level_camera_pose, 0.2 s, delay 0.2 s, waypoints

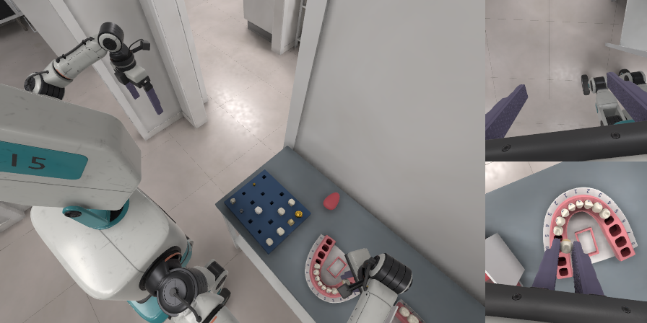R 272 816 57, -1 100 1, -22 -1 98, 20. L -397 641 656, 0 100 0, 79 0 -62, 128. Base. Camera 1786, -5 86 51, 100 5 0
R568704264499600501478499598020 L401660414500600500579500438128 B500500500

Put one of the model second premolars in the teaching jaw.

R571706261500600500462500593015 B499500500
